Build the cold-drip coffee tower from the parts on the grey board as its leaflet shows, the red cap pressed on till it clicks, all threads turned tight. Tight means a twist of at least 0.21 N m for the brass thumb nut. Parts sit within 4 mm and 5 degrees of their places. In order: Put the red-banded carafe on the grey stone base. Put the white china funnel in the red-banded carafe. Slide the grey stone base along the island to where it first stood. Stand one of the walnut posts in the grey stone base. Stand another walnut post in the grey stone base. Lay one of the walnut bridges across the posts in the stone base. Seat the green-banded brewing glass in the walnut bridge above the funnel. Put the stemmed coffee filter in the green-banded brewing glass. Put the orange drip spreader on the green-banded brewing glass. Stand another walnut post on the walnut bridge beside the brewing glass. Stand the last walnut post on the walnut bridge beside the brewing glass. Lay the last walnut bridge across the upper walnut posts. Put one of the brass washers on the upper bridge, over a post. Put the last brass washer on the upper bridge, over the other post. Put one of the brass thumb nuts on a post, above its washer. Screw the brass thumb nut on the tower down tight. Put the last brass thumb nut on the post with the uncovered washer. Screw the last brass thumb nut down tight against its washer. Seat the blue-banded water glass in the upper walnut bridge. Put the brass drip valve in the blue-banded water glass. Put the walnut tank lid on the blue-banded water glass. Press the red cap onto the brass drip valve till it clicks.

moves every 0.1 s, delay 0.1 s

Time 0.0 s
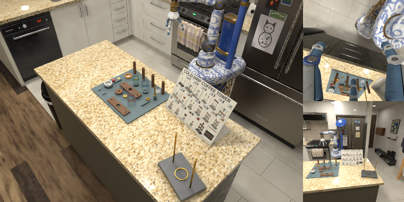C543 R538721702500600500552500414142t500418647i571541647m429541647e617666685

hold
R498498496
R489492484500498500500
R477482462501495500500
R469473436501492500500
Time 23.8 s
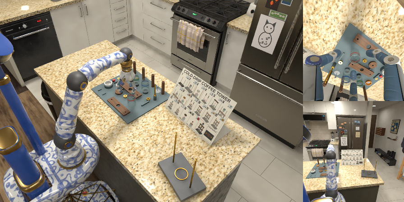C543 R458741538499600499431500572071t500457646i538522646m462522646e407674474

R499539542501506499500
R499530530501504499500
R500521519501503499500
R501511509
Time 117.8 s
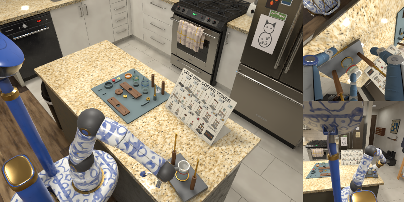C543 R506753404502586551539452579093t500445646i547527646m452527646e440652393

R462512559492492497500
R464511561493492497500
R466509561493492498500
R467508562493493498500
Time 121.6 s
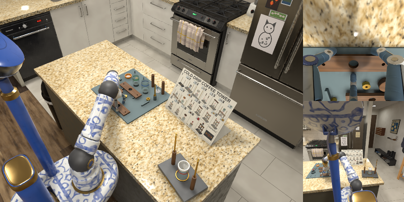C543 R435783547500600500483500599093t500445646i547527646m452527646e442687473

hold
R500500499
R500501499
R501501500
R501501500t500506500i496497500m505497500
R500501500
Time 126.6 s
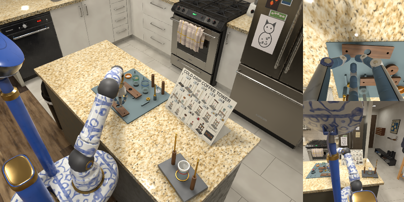C543 R445766535500600501484499599014t500483646i510506647m486508647e445673459

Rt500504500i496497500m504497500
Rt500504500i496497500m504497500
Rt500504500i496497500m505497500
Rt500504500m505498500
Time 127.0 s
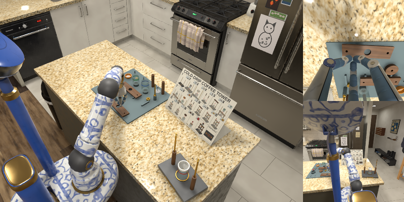C543 R445766535500600501484499599005t500487646i507504647m490505647e445673459

Rt500501500i502501500m501500500
R496502505t500494500i509506499m494504499
R490504511500501500500t500488500i513508499m489507499
R484508518500503500500t500484500i516510500m484509500
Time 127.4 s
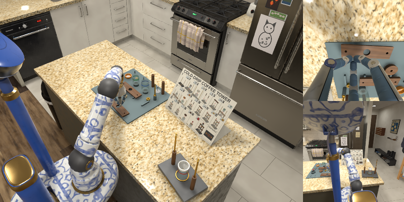C543 R444767536500600500484500599007t500487647i509505647m490506647e445673460

R479511522500504499500t500482500i517510500m483510500
R481512520500503499500t500482500i517510500m483510500
R487512514500502500500t500482500i517510500m483510500
R494509506t500482500i517510500m483510500
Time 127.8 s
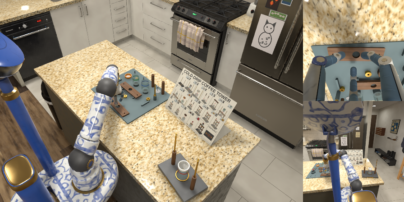C543 R437770543500600500488500599045t500468647i526515647m474515647e441679467

R497504502t500482500i517510500m484509500
Rt500488500i512507500
hold
hold
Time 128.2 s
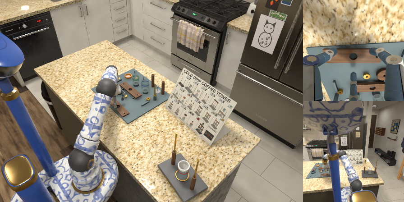C543 R435773545500600500489500599090t500446647i546527647m454526647e440681469

hold
hold
R500511499
R500521499
R500524500
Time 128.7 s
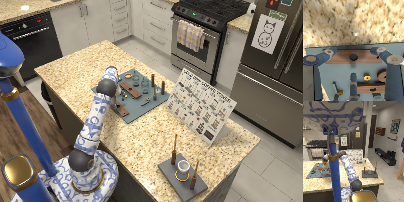C543 R435776545500600500489500599093t500445647i548527647m453527647e440682470

R500520500
R501512499500499500500
hold
R500500500
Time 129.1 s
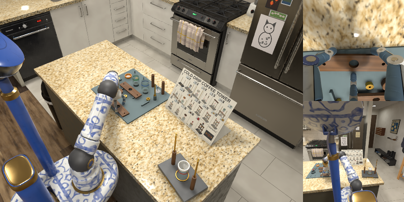C543 R435783545500600500488500599093t500445647i548527647m453527647e441685472

hold
hold
R500501500
hold
R500501500
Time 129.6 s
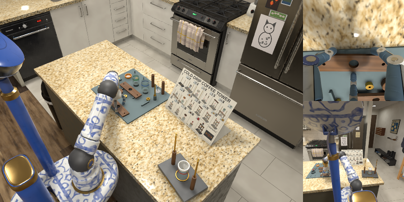C543 R435783545500600500488500599093t500445647i548527647m453527647e441685472

R500501500t500503500i498499500m502499500
Rt500505500i496498500m504498500
hold
Rt500504500i496498500m504498500
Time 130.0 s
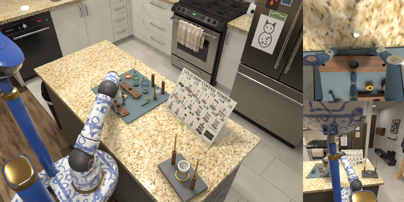C543 R435783545500600500488500599090t500448647i546527647m454526647e441686472

Rt500504500i496498500m504497500
Rt500504500i496497500m504497500
Rt500505500i496497500m504497500
Rt500505500i496497500m504498500
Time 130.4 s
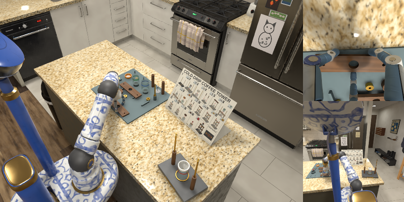C543 R435783545500600500488500599079t500453647i542524647m459524647e441686472

R500500499t500505500i496498500m504498500
Rt500505500i495498500m500501500
R500501500t500500499i495498500
R500502500i495498500
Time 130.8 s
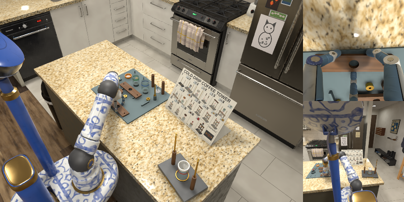C543 R435783545500600500488500599073t500457647i539522647m461523647e441685472

Rt500498500i495498500
Ri495498500
hold
Ri495497500
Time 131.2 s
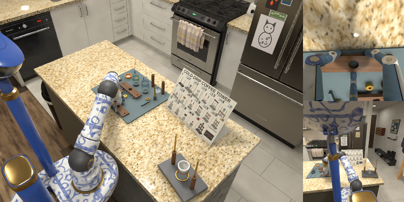C543 R435784545500600500488500599071t500456647i535520647m460523647e441686472

Rt500504500i495498499m504498500
Rt500507499i491495498m509495499
Rt500507498i491496497
Rm509494499
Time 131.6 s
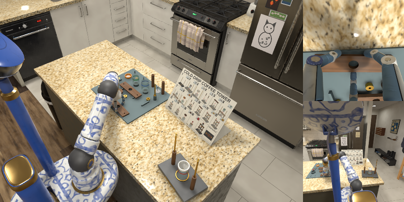C543 R435784545500600500488500599069t500457647i534518647m460523647e441686472

Rt500504499
hold
hold
Ri494500499
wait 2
R500496499
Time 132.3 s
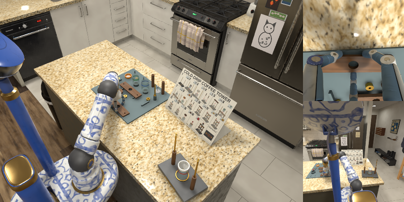C543 R435784545500600500488500599064t500461646i531515646m460523646e441686472

R501490499
R503486497m510495499
R506484492
R514479482500501500500
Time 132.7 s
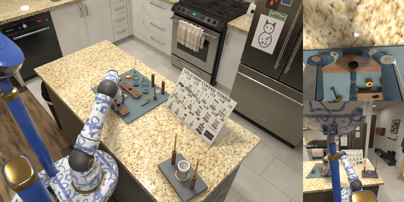C543 R436780544500600500488500599064t500461646i531515646m460523647e441684471

R521473472
R527467463
R530462458499501500500
R531460456
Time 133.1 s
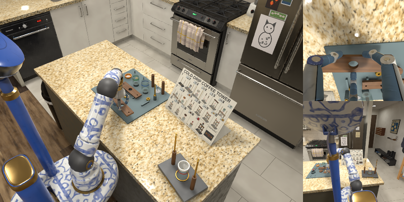C543 R445768532500600501489499599064t500461646i531515646m460523647e444673460

R532460455499501500500
R532460454499501500500
R531459454499502500500
R531460454
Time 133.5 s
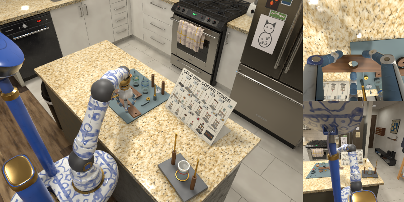C543 R458751513500600501491499600064t500461646i531515646m460523647e443660441

R531460454499502500500
R531460454
R531461454
R532463453498501500500
